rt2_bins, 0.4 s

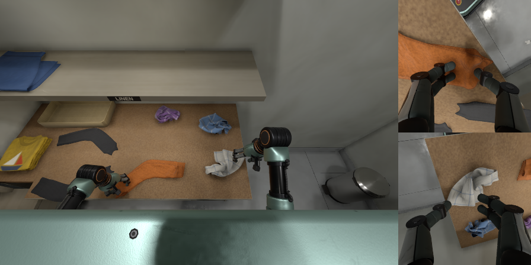R 381 -201 972, 9 17 -98, 9 98 18, 49, tips 0 -34 146, 12 32 146, -12 32 146. L 290 397 823, 2 -2 -100, -74 67 -3, 34, tips 0 26 145, 12 -25 147, -12 -25 147. Base. Head 0 58. Camera 121 1 1618, 53 0 -85, 0 -100 0

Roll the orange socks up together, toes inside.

0 128 128 128 128 128 128 157 128 128 128 128 128 128 128 128 128 128 128 124 128 128 128 186 128 128 128 128 128 128 128 128 128 128 128 128 128 128
